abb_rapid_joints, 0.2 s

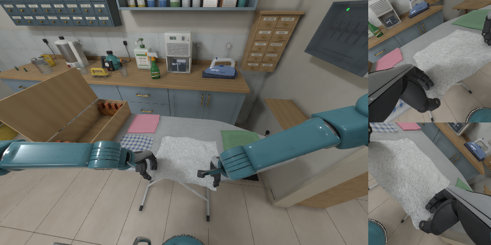R joints 103 26 -123 128 53 -69 113, 356 -90 900, -27 0 -96, 96 1 -27, 32, tips 15 23 124, 21 70 125, 4 70 125. L joints 76 62 -99 135 41 -61 88, 355 165 902, -23 -26 -94, -97 6 23, 34, tips 15 -23 124, 21 -71 125, 4 -71 125. Torso joints 334. Base. Head 6 43. Camera 141 8 1395, 73 7 -68, 10 -99 0
T_ROB_R: MoveAbsJ [102.9,25.6,-123.4,127.9,53.0,-69.1,112.9], vmax, fine, tool0;
T_ROB_R: g_MoveTo 32.0;
T_ROB_R: Set_thumb [15.3,23.0,124.0];
T_ROB_R: Set_index [20.9,70.0,125.4];
T_ROB_R: Set_middle [4.1,70.1,125.1];
T_ROB_L: MoveAbsJ [75.8,61.9,-98.8,135.5,41.4,-60.5,88.3], vmax, fine, tool0;
T_ROB_L: g_MoveTo 33.5;
T_ROB_L: Set_thumb [15.2,-22.8,124.1];
T_ROB_L: Set_index [21.3,-71.3,125.4];
T_ROB_L: Set_middle [4.1,-71.3,125.2];
Set_torso [333.9];
Set_base [0.0,0.0,0.0];
Set_head [5.8,43.1];

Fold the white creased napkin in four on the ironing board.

T_ROB_R: MoveAbsJ [103.1,25.6,-123.7,128.4,52.5,-69.2,113.6], vmax, fine, tool0;
T_ROB_R: g_MoveTo 35.2;
T_ROB_R: Set_thumb [15.3,21.0,124.0];
T_ROB_R: Set_index [20.6,72.9,125.4];
T_ROB_R: Set_middle [4.1,72.1,125.1];
T_ROB_L: MoveAbsJ [75.9,61.3,-98.9,136.0,40.8,-62.7,89.3], vmax, fine, tool0;
T_ROB_L: g_MoveTo 36.9;
T_ROB_L: Set_thumb [15.2,-20.7,124.1];
T_ROB_L: Set_index [21.3,-72.4,125.4];
T_ROB_L: Set_middle [3.1,-75.3,126.2];
